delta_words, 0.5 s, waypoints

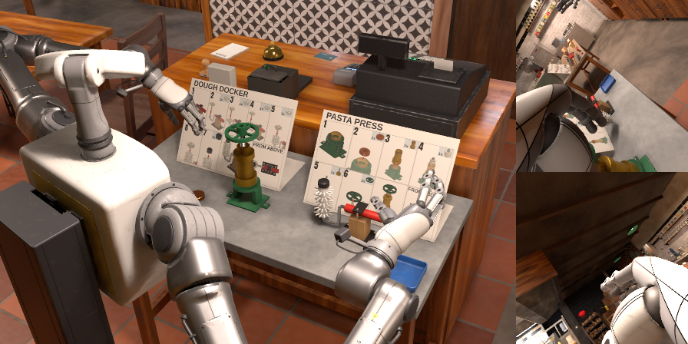R 243 727 983, 9 -2 100, 90 -43 -9, 104, tips 9 -10 133, 25 112 135, 7 113 135, -11 113 131. L -258 846 1496, 23 95 19, -80 7 60, 75, tips 11 -5 134, 26 -96 135, 7 -96 135, -11 -44 71. Base. Camera 1174, -4 56 83, 100 6 0

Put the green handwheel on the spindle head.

R left 1 up 1 near 1 tipaway 0i500500500r500500500 L left 2 up 1 near 2 tipaway 0 close 1t500499500i500500500m500500500r500500499 B500500500
